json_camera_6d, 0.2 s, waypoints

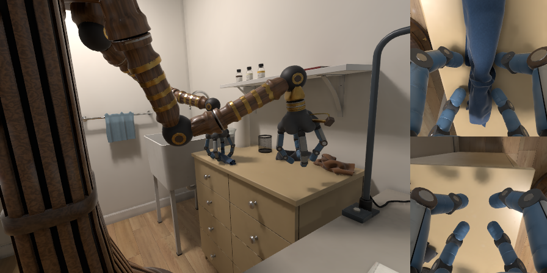R 347 77 743, 22 94 26, -94 14 30, 50, tips 0 -35 179, 35 0 179, 0 35 179, -35 0 179. L 88 106 1160, 17 96 23, 31 -27 91, 71, tips 0 46 179, 45 0 179, 0 -45 179, -45 0 179. Base. Camera 494, -7 -98 -18
{"right": {"position": [0.347, 0.077, 0.743], "rotation": [-0.244, 0.309, -0.919, -0.945, 0.140, 0.297], "gripper": 0.050, "thumb": [0.000, -0.035, 0.179], "index": [0.035, 0.000, 0.179], "middle": [0.000, 0.035, 0.179], "ring": [-0.035, 0.000, 0.179]}, "left": {"position": [0.088, 0.106, 1.160], "rotation": [-0.934, 0.082, 0.347, 0.314, -0.270, 0.910], "gripper": 0.071, "thumb": [0.000, 0.046, 0.179], "index": [0.045, 0.000, 0.179], "middle": [0.000, -0.045, 0.179], "ring": [-0.045, 0.000, 0.179]}, "base": [0.000, 0.000, 0.000]}

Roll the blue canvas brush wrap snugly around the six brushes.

{"right": {"position": [0.347, 0.077, 0.743], "rotation": [-0.244, 0.310, -0.919, -0.945, 0.139, 0.297], "gripper": 0.050, "thumb": [0.000, -0.035, 0.179], "index": [0.035, 0.000, 0.179], "middle": [0.000, 0.034, 0.179], "ring": [-0.035, 0.000, 0.179]}, "left": {"position": [0.087, 0.104, 1.160], "rotation": [-0.936, 0.072, 0.344, 0.315, -0.262, 0.912], "gripper": 0.072, "thumb": [0.000, 0.046, 0.179], "index": [0.046, 0.000, 0.180], "middle": [0.000, -0.045, 0.179], "ring": [-0.046, 0.000, 0.179]}, "base": [0.000, 0.000, 0.000]}
